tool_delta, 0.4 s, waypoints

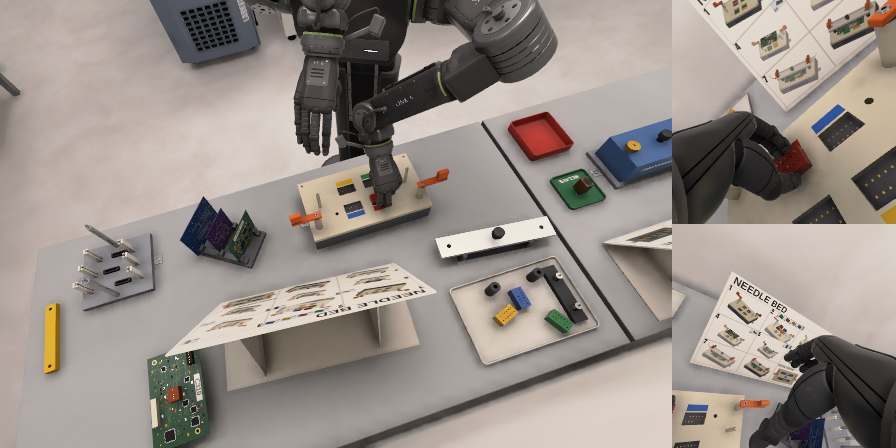R -42 451 423, 0 100 0, -22 0 -98, 81, tips 13 -10 103, 18 89 104, 3 90 105, -11 90 102, -24 88 86. L 59 727 450, 0 100 -1, -29 1 96, 18, tips 12 -24 104, 19 -54 106, 5 -54 104, -8 -34 48, -18 -34 44. Base. Camera 794, -6 89 46, 100 7 0

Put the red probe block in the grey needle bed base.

R500502500 L499500497499499500485t504469486i498520492m500515493r500500500l500499499 B500500500
